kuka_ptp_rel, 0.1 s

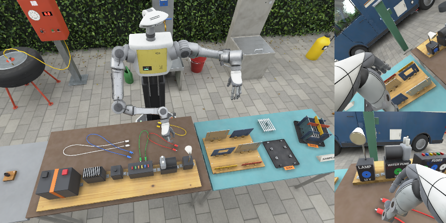R joints 40 16 -81 95 -10 -76 133, 573 105 899, 27 48 -83, 90 -44 4, 11, tips 17 31 122, 18 70 123, 7 47 81, -11 43 71. L joints -9 73 37 134 76 -90 31, 441 511 1243, 0 0 -100, -100 0 0, 104, tips 9 10 133, 25 -112 135, 6 -113 135, -11 -113 131. Torso joints 865. Base. Camera 1232 -34 2114, -61 8 -79, 13 99 1

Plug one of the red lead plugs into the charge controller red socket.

R: PTP_REL {A1 0.01, A2 0.00, A3 -0.25, A4 0.14, A5 0.31, A6 -0.69, A7 0.67}
R: GRIP(11.2)
L: PTP_REL {A1 0.08, A2 0.12, A3 0.08, A4 -0.06, A5 0.16, A6 -0.07, A7 0.04}
SET_torso({t1 -1.2})
